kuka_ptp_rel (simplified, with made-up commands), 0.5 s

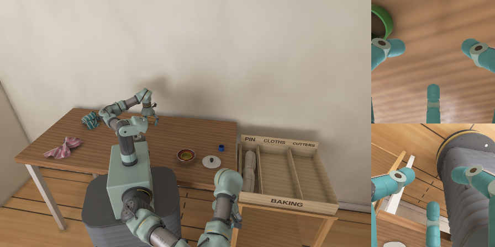R joints 125 59 -96 120 -108 128 37, 365 -290 1041, -1 0 -100, -94 35 1, 49, tips 0 -32 146, 28 16 147, -28 16 146. L joints 88 124 -73 107 -132 131 -74, 115 636 938, 0 -1 -100, 98 -18 0, 73, tips 0 45 147, 38 -22 146, -39 -22 146. Torso joints 264. Base. Camera 141 -808 1880, 14 82 -55, 98 -18 -2

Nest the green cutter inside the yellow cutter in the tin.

R: PTP_REL {A1 -0.15, A2 0.05, A3 -0.02, A4 0.07, A5 -0.04, A6 -0.16, A7 0.08}
L: PTP_REL {A1 -1.24, A2 0.63, A3 -4.18, A4 -14.76, A5 1.53, A6 -7.09, A7 -11.37}
SET_torso({t1 1.0})
